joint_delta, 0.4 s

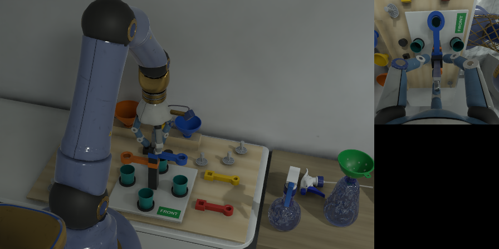R joints 9 20 4 119 -4 41 -151, 448 -43 175, 1 -2 -100, -85 52 -1, 30, tips 0 -24 146, 20 12 146, -19 10 145. Torso joints 588. Base. Camera -650 -339 1140, 77 15 -62, 23 -97 5

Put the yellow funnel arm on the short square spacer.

R527537490405506558490506t500499500i503501500m497503501
